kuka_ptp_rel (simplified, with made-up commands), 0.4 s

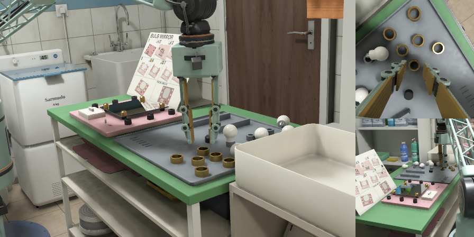R joints 65 62 46 0 72 -111, 473 -960 63, 0 0 -100, -71 70 0, 46. Torso joints 51. Base. Camera -164 -1891 430, 50 82 -27, 84 -53 -7

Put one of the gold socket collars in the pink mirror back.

PTP_REL {A1 -0.10, A2 0.69, A3 0.59, A4 -0.01, A5 -1.28, A6 0.10}
